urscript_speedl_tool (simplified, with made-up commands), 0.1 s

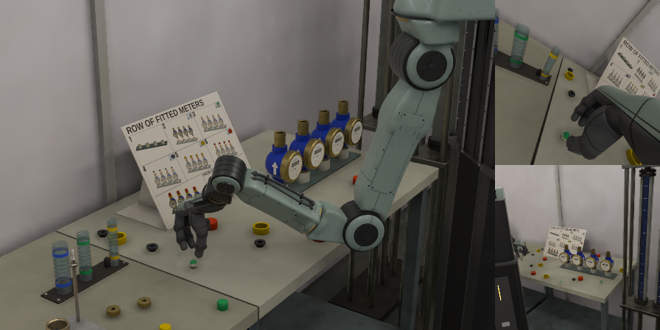R -128 885 1710, -1 100 2, -57 -3 82, 30, tips 20 32 149, 31 81 150, 8 81 150, -13 48 79. Base. Camera 941, 0 37 93, 100 0 0

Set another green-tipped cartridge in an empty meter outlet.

speedl(in_tool([0.006, -0.008, 0.046, 0.00, 0.00, 0.00]), a=5)
rq_move(188)
set_thumb([0.000, 0.000, 0.000])
set_index([0.000, 0.000, 0.000])
set_middle([0.000, 0.000, 0.000])
set_ring([0.000, 0.000, 0.000])
set_base([0.000, 0.000, 0.00])
